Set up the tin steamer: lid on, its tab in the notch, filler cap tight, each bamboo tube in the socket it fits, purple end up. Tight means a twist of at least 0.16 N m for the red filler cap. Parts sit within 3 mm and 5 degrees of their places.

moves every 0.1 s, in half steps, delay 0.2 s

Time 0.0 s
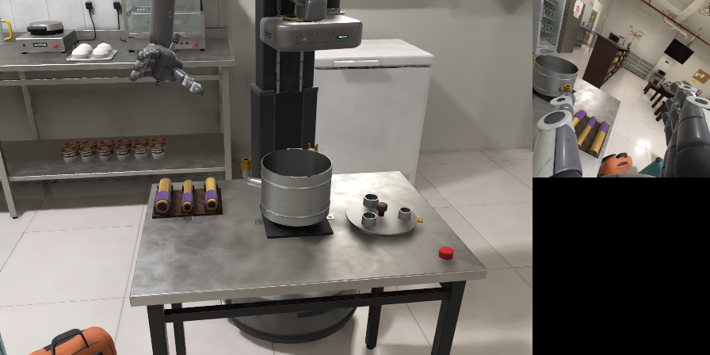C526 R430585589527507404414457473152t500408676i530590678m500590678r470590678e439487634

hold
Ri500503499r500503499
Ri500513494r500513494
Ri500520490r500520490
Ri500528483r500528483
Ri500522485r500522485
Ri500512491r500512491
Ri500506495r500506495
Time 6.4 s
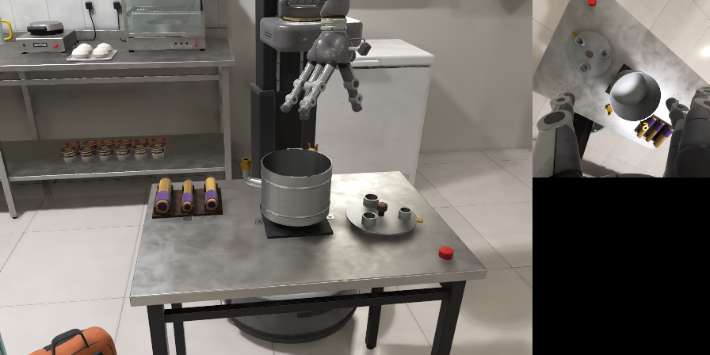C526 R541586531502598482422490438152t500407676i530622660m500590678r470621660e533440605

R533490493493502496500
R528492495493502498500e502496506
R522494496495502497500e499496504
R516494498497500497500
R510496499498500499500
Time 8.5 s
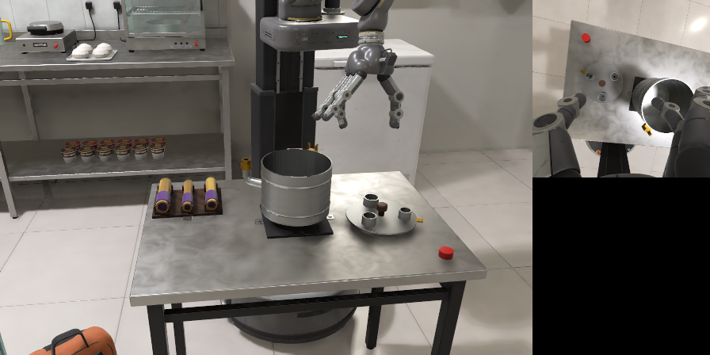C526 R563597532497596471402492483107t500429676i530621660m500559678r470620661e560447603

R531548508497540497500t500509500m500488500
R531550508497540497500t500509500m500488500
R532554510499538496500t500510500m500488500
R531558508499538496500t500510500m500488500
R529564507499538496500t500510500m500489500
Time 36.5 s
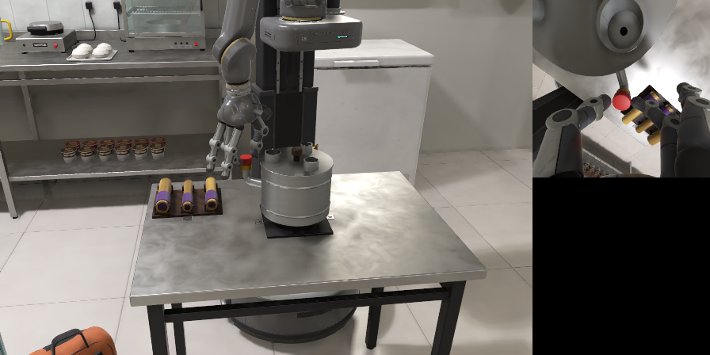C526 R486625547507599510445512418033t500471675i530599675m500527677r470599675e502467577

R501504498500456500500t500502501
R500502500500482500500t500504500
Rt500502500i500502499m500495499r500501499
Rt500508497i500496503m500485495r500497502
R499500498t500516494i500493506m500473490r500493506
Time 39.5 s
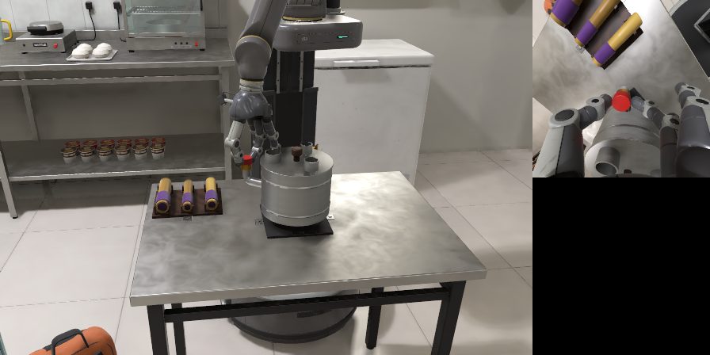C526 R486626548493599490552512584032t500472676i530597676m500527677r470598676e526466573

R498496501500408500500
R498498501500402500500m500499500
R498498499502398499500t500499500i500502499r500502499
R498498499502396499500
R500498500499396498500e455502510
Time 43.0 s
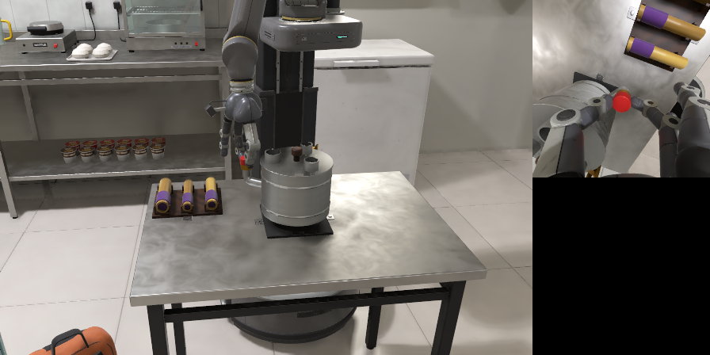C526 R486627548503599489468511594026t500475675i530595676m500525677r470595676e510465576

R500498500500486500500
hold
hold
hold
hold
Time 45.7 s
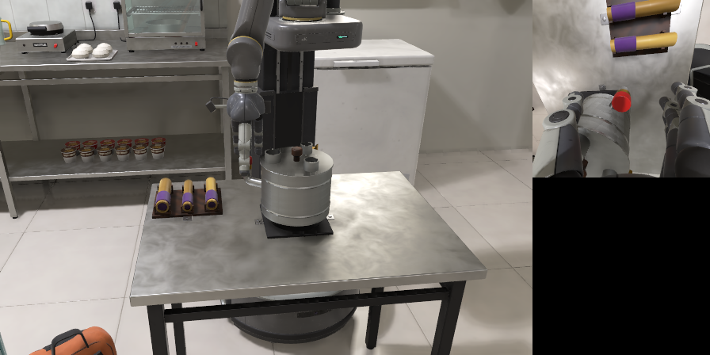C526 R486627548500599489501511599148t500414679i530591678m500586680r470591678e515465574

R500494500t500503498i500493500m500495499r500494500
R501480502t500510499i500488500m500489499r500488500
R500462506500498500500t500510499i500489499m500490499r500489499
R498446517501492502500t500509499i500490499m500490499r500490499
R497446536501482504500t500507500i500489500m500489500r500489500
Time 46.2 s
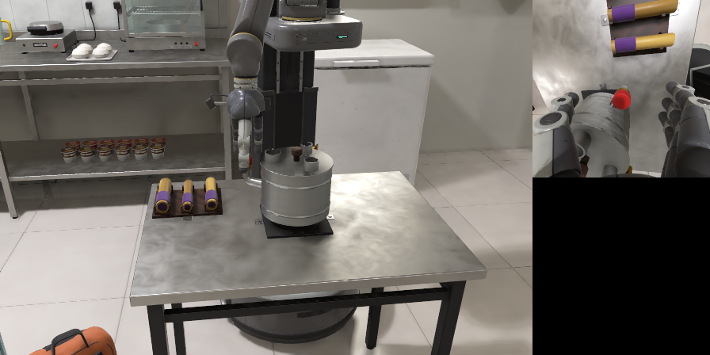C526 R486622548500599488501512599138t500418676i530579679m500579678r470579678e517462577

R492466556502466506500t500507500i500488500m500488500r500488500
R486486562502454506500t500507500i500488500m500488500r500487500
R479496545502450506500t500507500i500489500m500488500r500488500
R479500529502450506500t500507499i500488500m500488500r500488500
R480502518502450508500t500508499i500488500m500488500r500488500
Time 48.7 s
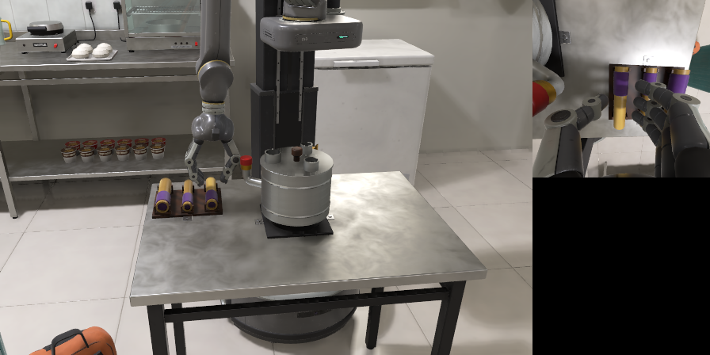C526 R462642552495599487401493487042t500466676i530531678m500532678r470531678e476478582

hold
hold
R502514499
R501528498
R501538496
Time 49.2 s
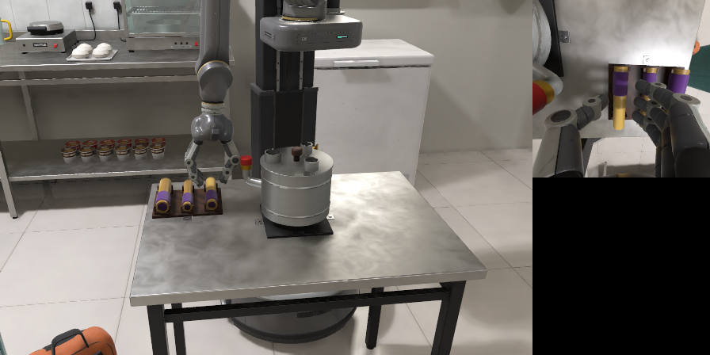C526 R462644552494599487401493488042t500466676i530531678m500532678r470531678e476479581

R498538494
R499536496
R499530498t500505500i500496500m500497500r500495500
R500522500500498500500t500513500i500488500m500489500r500488500
R499512498m500489500r500488500
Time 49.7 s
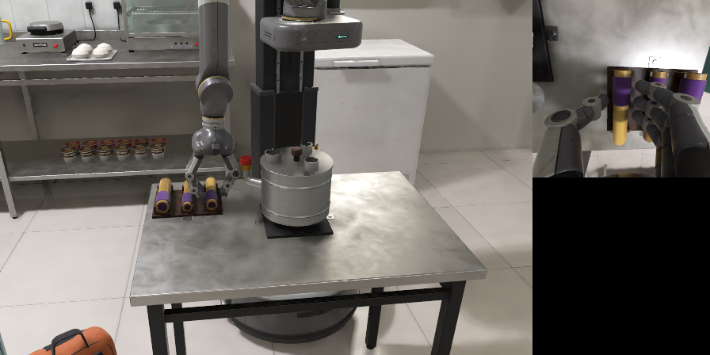C526 R462654551495599487401493488041t500467676i530531678m500531678r470531678e472488578

R499506498t500506500i500495500m500491500r500494500
Rt500505498i500497499m500499499r500498499
Rt500514494i500493497m500495497r500494497
Rt500521491i500489496m500491496r500490496
R502500499t500523491i500487496m500489497r500489496
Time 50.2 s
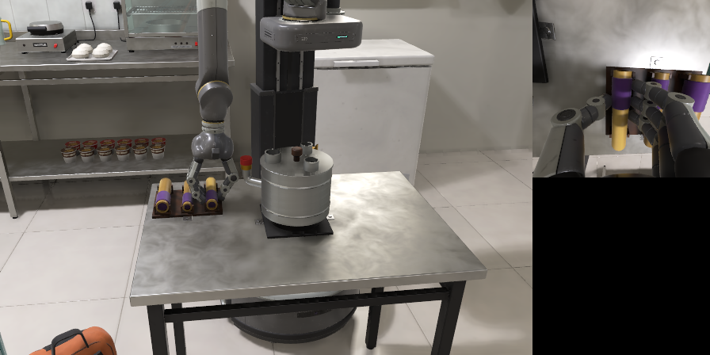C526 R461655550495599487401493487029t500473676i530525679m500526678r470523678e472490578

R502484499t500523491m500488497r500488496
R500466500
R499444502i500486496
R497424503
R495408503
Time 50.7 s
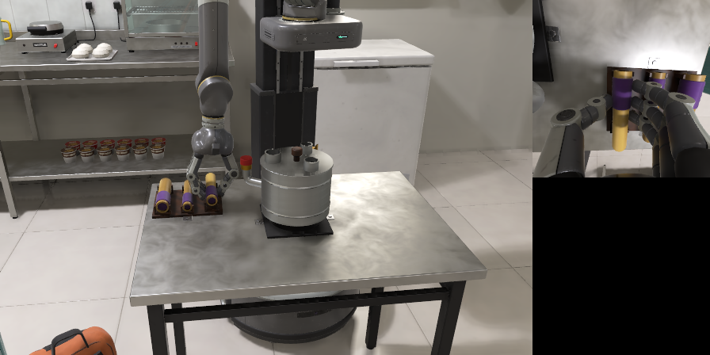C526 R461648550495599487401493487027t500474676i530525678m500525678r470523678e475483580

R493398504
R489396505
R487396506
R487396506
R489394505499500498500
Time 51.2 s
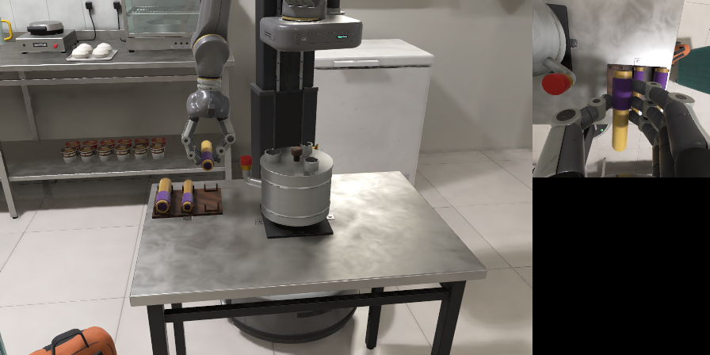C526 R459621552494599486401493487027t500474676i530525678m500525678r470523678e488461588

R497394503497496495500
R508398498493490488500
R522406490486482479500
R537420482480474470500
R545440475475470467500
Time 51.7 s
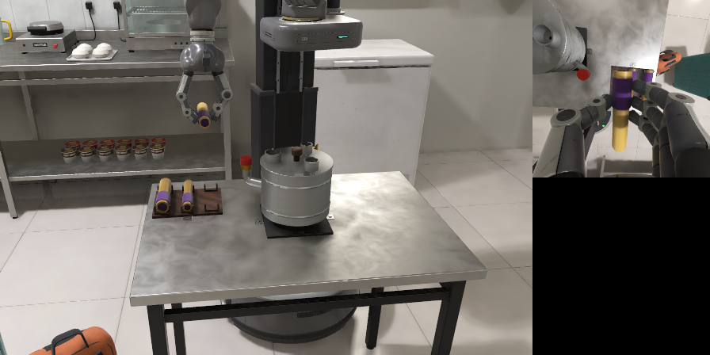C526 R461593551504598480402500480027t500474676i530525678m500525678r470523678e497444606

R552460471472470464500
R556474468471470462500
R556484468471470462500
R558494468471470462500e430542492
R560500467471468462500
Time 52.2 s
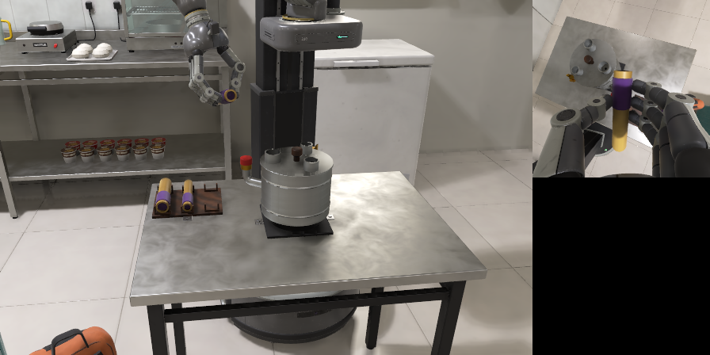C526 R476582543541583463415520451027t500474676i530525678m500525678r470523678e484445616

R561502465469468463500
R559504465469470463500
R560504467472472464500
R562506467472470464500
R561506465472470464500
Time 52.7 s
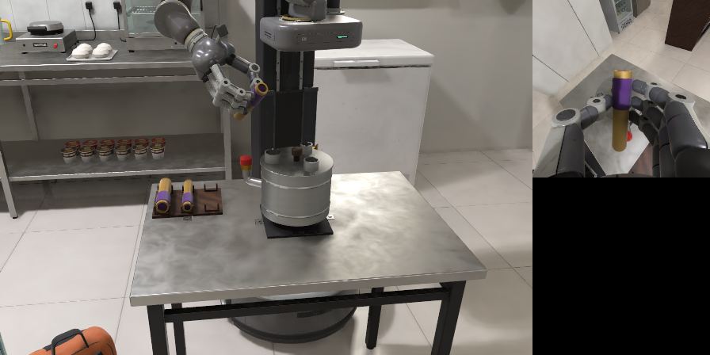C526 R493581534576553462443527423027t500474676i530525678m500525678r470523678e464463611

R561506465472472464500
R563506464472472464500
R563506464472470464500
R563506464472470464500
R561508465472472466500
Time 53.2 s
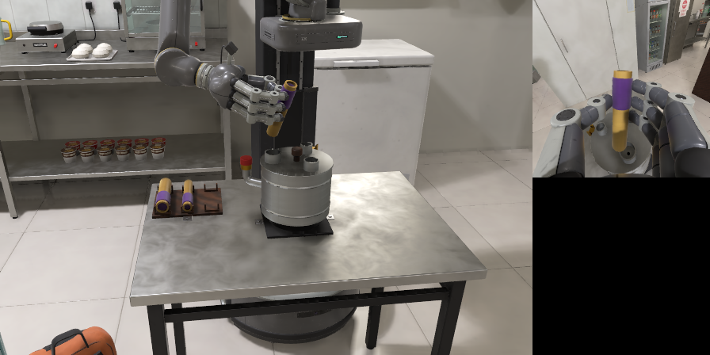C526 R511582525596515479476517404027t500474676i530525678m500525678r470523678e450493600

R554514471478476471500
R544522478484482477500
R527526486490490486500
R513526494494496493500
R504518499
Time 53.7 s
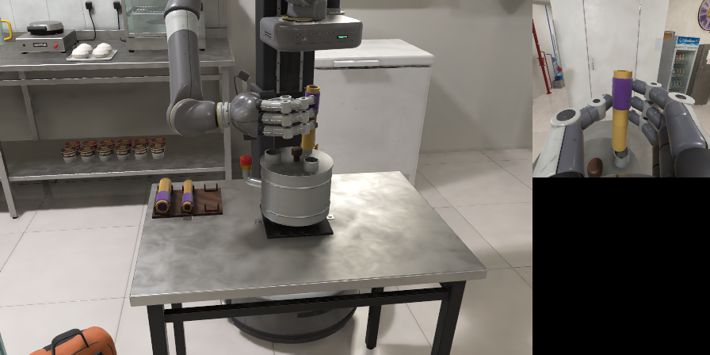C526 R524586518599489499499501400027t500474676i530525678m500525678r470523678e452523588

R502512499
R502506499500500500500
R502504499
hold
hold
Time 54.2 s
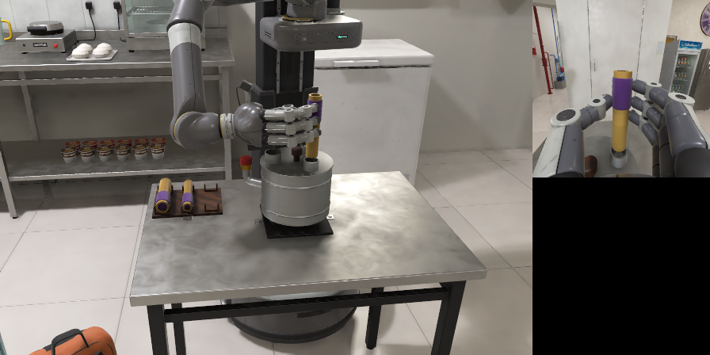C526 R524589518599488500500500400027t500474676i530525678m500525678r470523678e453527587

hold
R498502501499500498500
R498506501
R498510501499500498500
R500510500
R500510500
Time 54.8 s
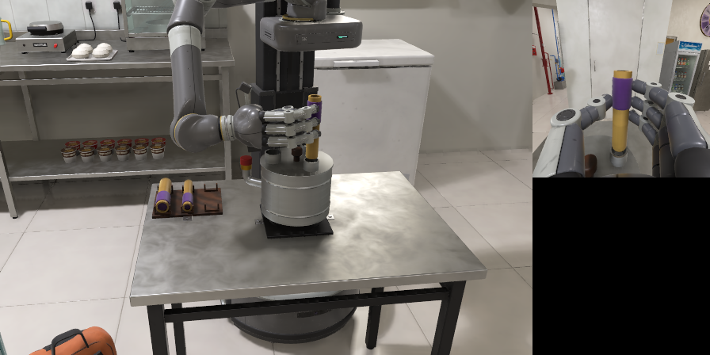C526 R524590518599487500500500400027t500474676i530525678m500525678r470523678e453529587

R500510500
R500510500
R500510500
R500512500
R500512500
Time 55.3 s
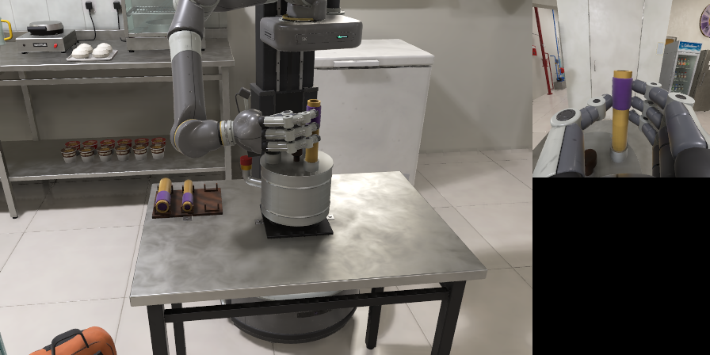C526 R524593518599487500500500400027t500474676i530525678m500525678r470523678e453532587

R502510499
R502510499
R500510500
R500510500
R500510500
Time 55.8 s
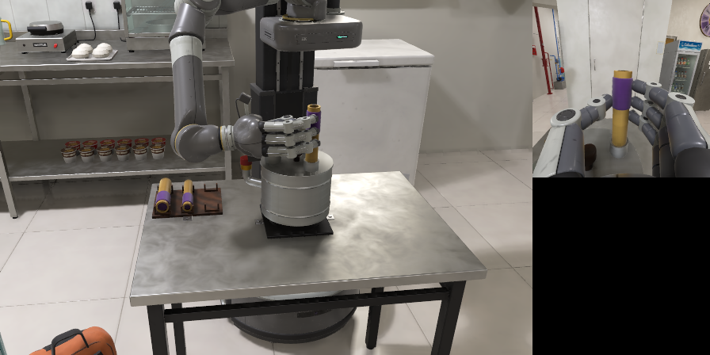C526 R524596518599487500500500400027t500474676i530525678m500525678r470523678e454534586

R500508500
R500504500
hold
hold
Rt500512496i500493497m500494498r500494498
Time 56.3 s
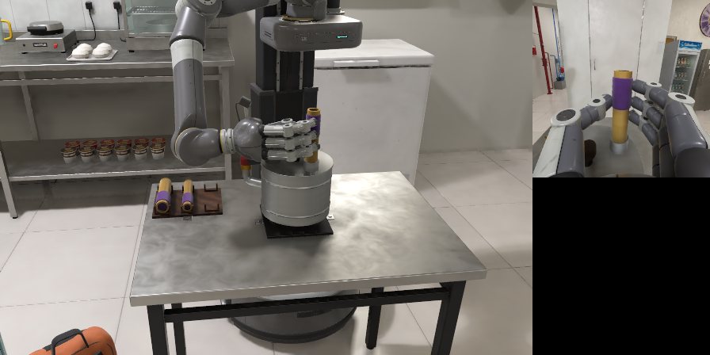C526 R524598518599486500500500400028t500474676i530525678m500525678r470523678e454536586

R498504501t500501500i500499500m500499500r500500501
R496506501t500498500i500501500m500502500r500502500
R494504502t500497500i500503500m500503500r500503500
R482502501t500497500i500504500m500504500r500504500
R465500501t500492500i500508500m500508500r500508500
R445502504503504505500m500505500r500508500
R430504509509510510500t500499500i500499500m500498500r500501500
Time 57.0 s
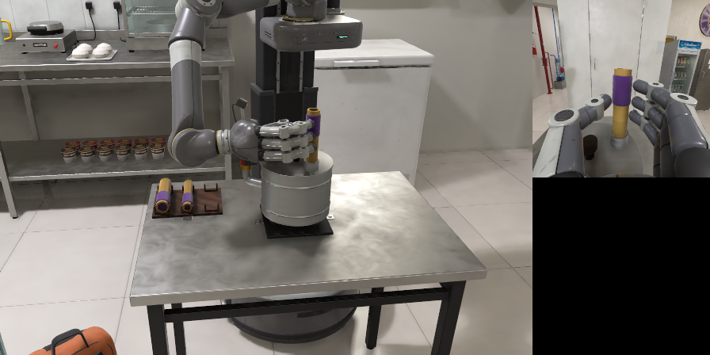C526 R520598518599487500500500400038t500469676i530530679m500530678r470528678e454537587

R422512519516518521500m500496500
R426520526522524529500
R435522528524528535500t500502500
R448524529524528537500
R452526529526530536500
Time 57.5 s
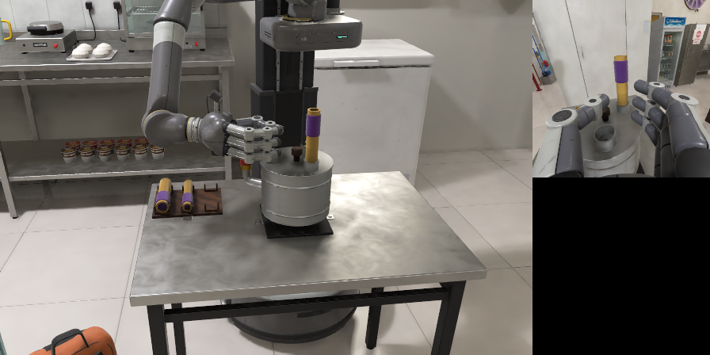C526 R500603523598510481480514403038t500468676i530529679m500529678r470529678e446520597

R451526528526530536500
R451524528526528536500
R453524527526528536500
R455526526526530536500
R455526526526530536500
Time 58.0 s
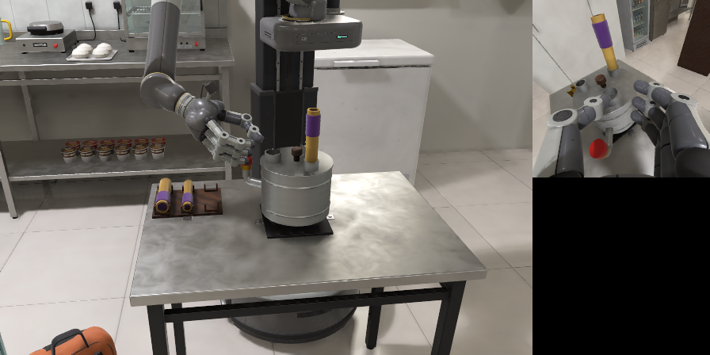C526 R486611530580547463447525419037t500469676i530529679m500529678r470529678e448493603

R453524527527528538500
R455526526527528538500
R457526524524528537500
R457526524524528537500
R455528525526530536500
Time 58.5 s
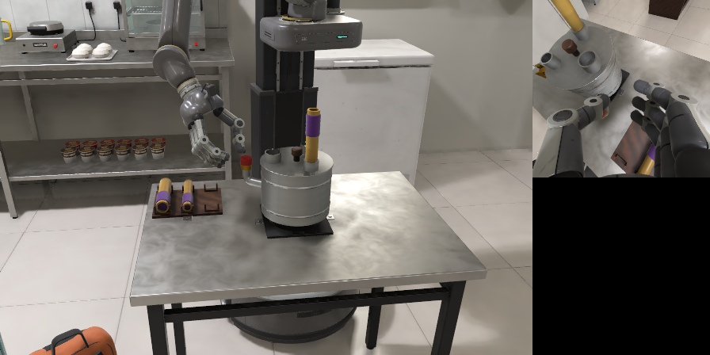C526 R473619537547579460420519444037t500469676i530529679m500529678r470529678e459475602

R456528522528530536500
R458530522529528538500
R458532520527528538500
R461532517524526535500
R465534516522522529500e579522425
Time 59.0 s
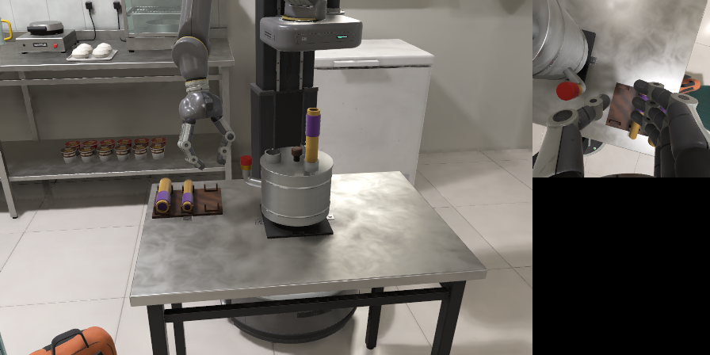C526 R459628545507597475404500472037t500469676i530529679m500529678r470529678e476469590

R468540511520520528500
R469546508517518524500
R478544504511512518500
R487536499507504511500
R492528500
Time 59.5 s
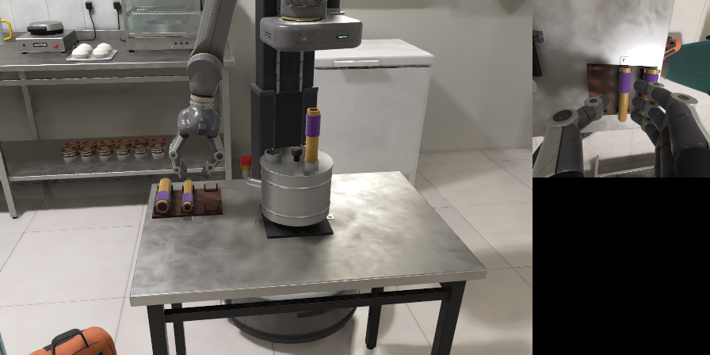C526 R450638548482598492402481489037t500469676i530529679m500529678r470529678e494479571

R498518499501500502500
R500512500
R500506500
hold
hold
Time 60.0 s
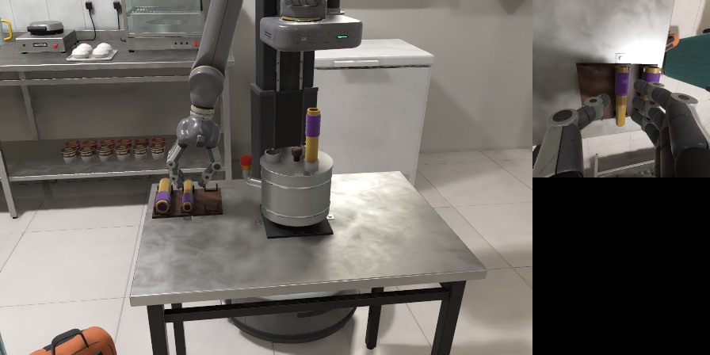C526 R448643549480598494403479489037t500469676i530529679m500529678r470529678e494483569

R498516499
R493530498502498501500
R491538498
R493538498
R491536498
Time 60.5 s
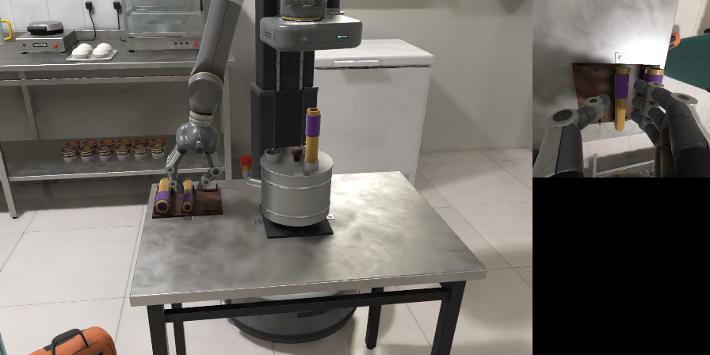C526 R447649548480598495403479488037t500469676i530529679m500529678r470529678e493489567

R493532498t500505500i500495500m500496500r500495500
R497522497t500513500i500488500m500488500r500487500
R498512499t500512500
Rt500505498i500496498m500498499r500497498
Rt500512494i500494496m500495497r500496497
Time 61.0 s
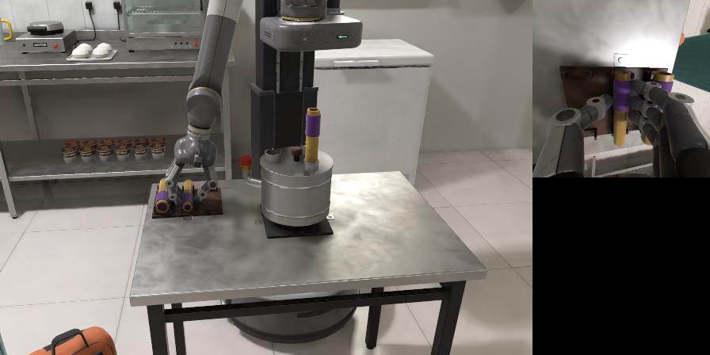C526 R445656548480598494403479488024t500475677i530523679m500523679r470521679e489495566

R501506502500498500500t500520491i500490495m500491496r500492496
Ri500489496
Rt500519492i500488496m500489496r500490496
R500498500t500520492i500487496m500488496r500489496
R500486500
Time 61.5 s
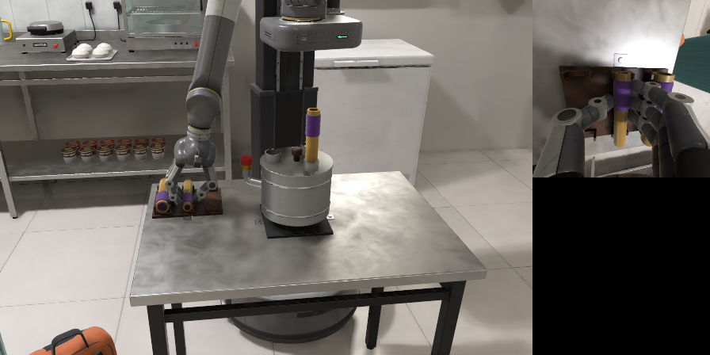C526 R445656548480598494403479487023t500477675i530523678m500523677r470522677e487495566

R502468499r500490497
R508444500497496495500
R517428502494492491500
R528426503488488485500
R538430502484484479500e433426589
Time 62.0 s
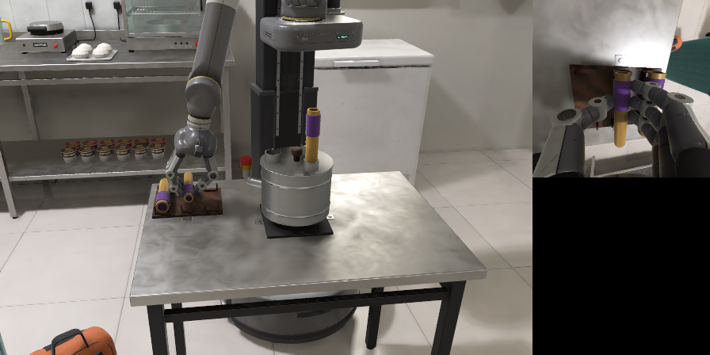C526 R447645548483598491403482485023t500477675i530523678m500523677r470522677e487484572

R542434501481480476500e434438592
R549440499479478475500e438452591
R551442499478478473500e446464585
R558440499475474467500e453472581
R564436499472472464500e458478575
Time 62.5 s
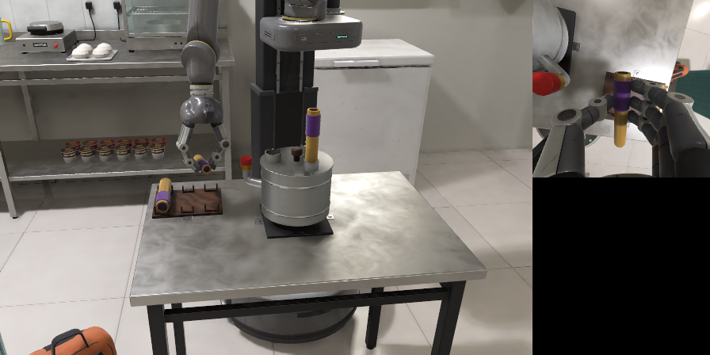C526 R460627547506596473405497469023t500477675i530523678m500523677r470522678e470468596

R566434499470470465500e462488568
R568436498469470463500
R568440498471470462500
R567446496471470462500
R567450496471470462500
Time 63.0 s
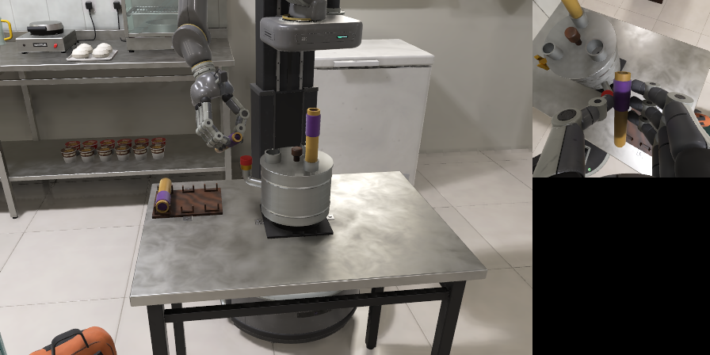C526 R479609546544578456419513442023t500477675i530523678m500523677r470522678e461464613

R567452496469470463500e459542515
R567454496469470463500
R569458496471470462500
R569462494471468462500
R569464494471470462500
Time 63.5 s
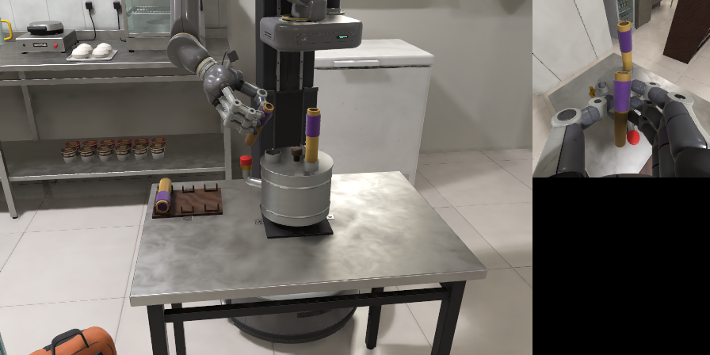C526 R499595545578545456445516418023t500477675i530523678m500523677r470522677e451475617

R571466493472470464500
R571468493470470465500
R562480494475474467500
R552492494480478472500
R534506497487486481500
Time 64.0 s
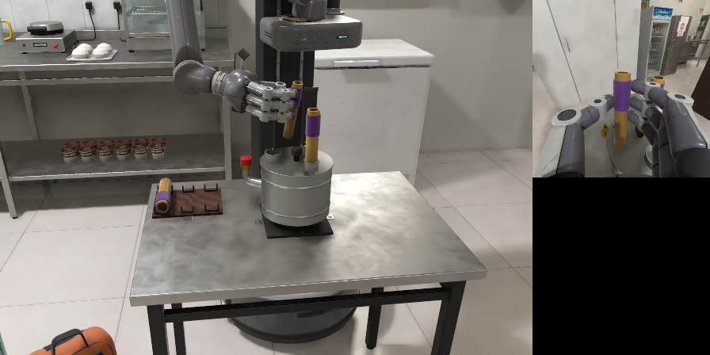C526 R518586544596508474473505404023t500477675i530523678m500523677r470522677e442497613

R518518499494494491500
R508518500497498497500
R504512501498498499500
R502506499
R502504499
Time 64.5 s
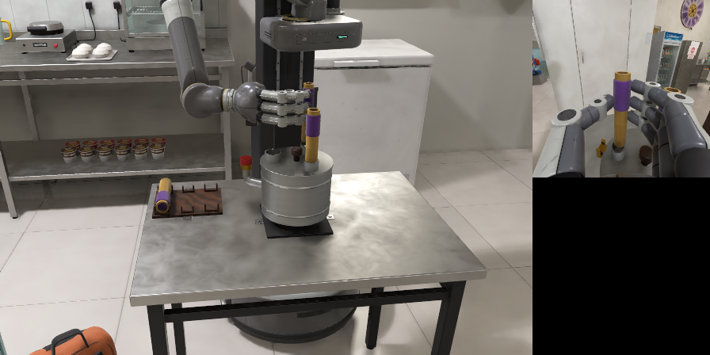C526 R523589544598497481481500402023t500477675i530523678m500523677r470522677e440509610

hold
hold
hold
R499500502
R499502504502500499500
R499506504
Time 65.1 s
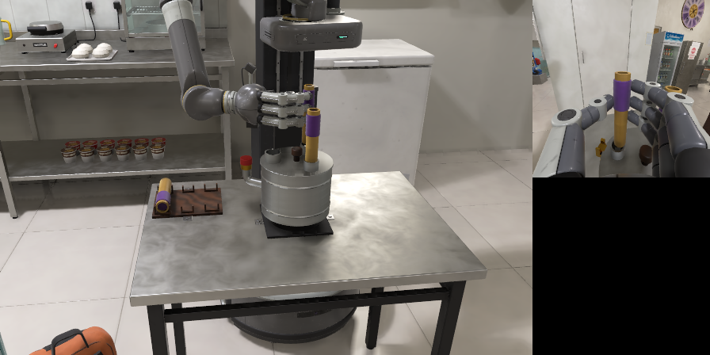C526 R523589544598497481481500402023t500477675i530523678m500523677r470522677e440509609

R501510504
R501512502
R500510500
R500510500
R500512500
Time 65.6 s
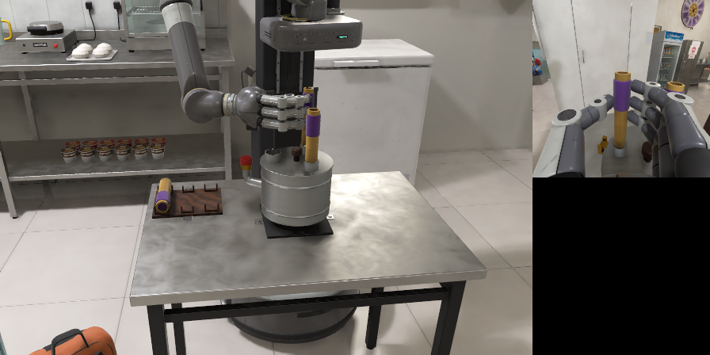C526 R523592544598497481481501402023t500477675i530523678m500523677r470522677e440511609

R500512500
R500510500
R500510500
R500510500
R500510500
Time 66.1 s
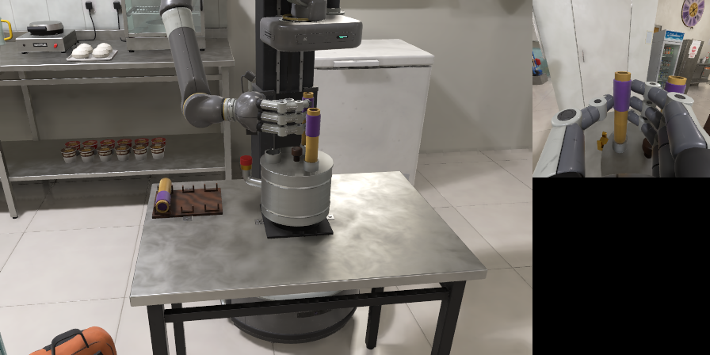C526 R523595544598497481481501402023t500477675i530523678m500523677r470522678e440514608

R500510500
R500508500
R500506500
hold
R500500500
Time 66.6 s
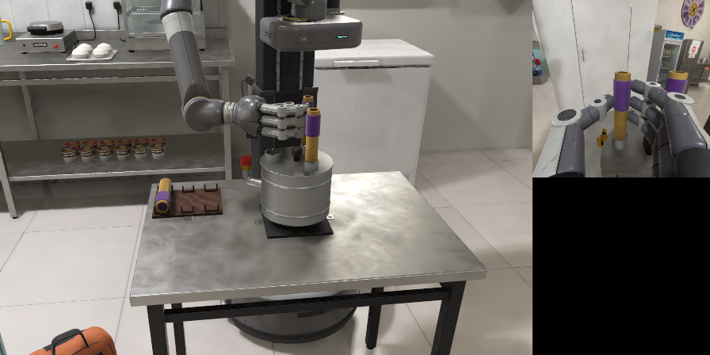C526 R523597544598496481481501402023t500477675i530523678m500523677r470522677e440516608

hold
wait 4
Rt500516494i500490497m500490497r500492498
R498500501t500506498i500496499m500496499r500497499
Rt500499500i500501500m500501500r500501500
R494500502t500498500i500502500m500502500r500502500
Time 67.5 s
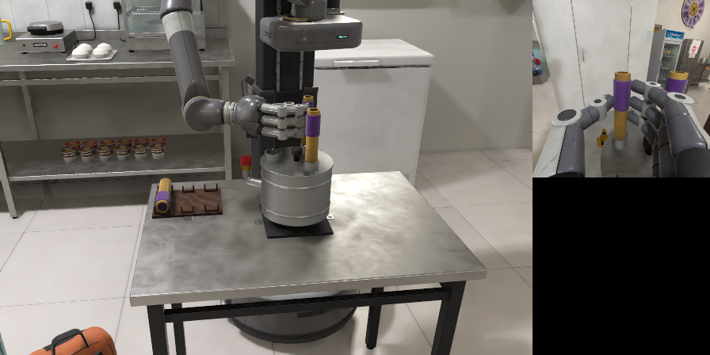C526 R523597544598497481481501402023t500476675i530523678m500523678r470522678e440516608

R482498503t500497500i500503500m500503500r500503500
R466496505t500496500i500504500m500504500r500504500
R447498510503502503500t500493500i500506500m500506500r500507500
R431500512506508507500t500495500i500504500m500503500r500505500
R419510514512518515500t500493500i500506500m500505500r500507500
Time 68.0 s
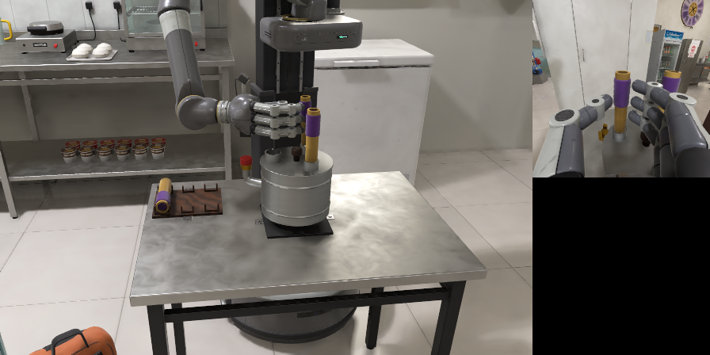C526 R516596546598498480480502402034t500471675i530528678m500528678r470527678e438514611

R412520513519524524500
R420528511523528531500
R429530507525532533500m500502500
R433532506525534533500
R434532507524532535500
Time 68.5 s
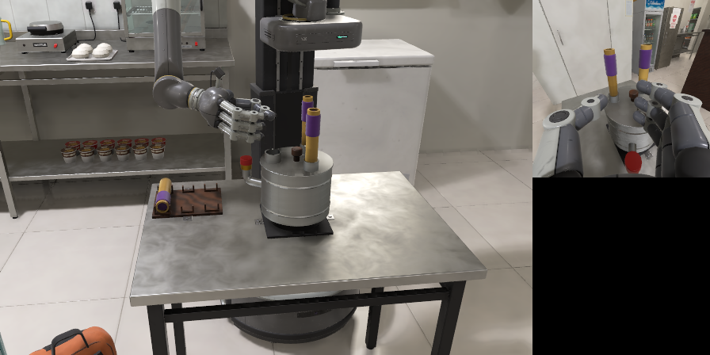C526 R493603548588525460456512411045t500465675i530534678m500533678r470534678e439497620

R436532507524532535500
R437532505525532533500
R435532505526532534500
R435532503524534535500
R436532503524534535500
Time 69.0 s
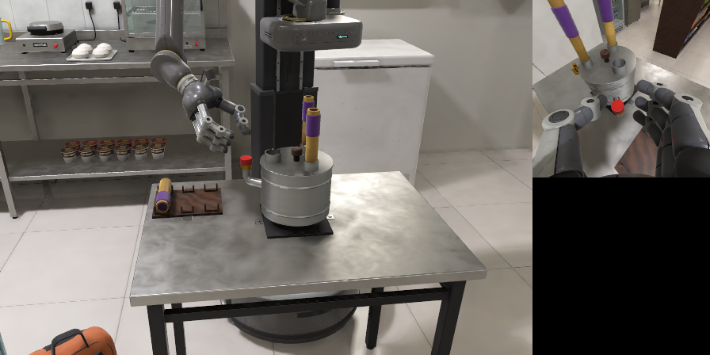C526 R474613549560560447428512432046t500464675i530534678m500534678r470534678e446480621

R437532505526532534500
R436532503526532534500
R440532500523532533500
R457524501517524526500
R473514501511514518500
